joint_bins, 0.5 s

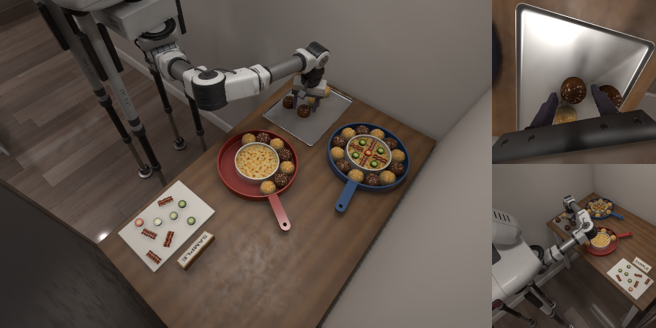R joints 20 106 -94 99 -75 84 140, 693 257 41, 1 0 -100, -89 -46 -1, 62. Torso joints 574. Camera 1032 -456 830, -36 40 -84, 75 66 0

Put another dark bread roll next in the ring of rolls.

128 127 127 128 127 127 128 98 128
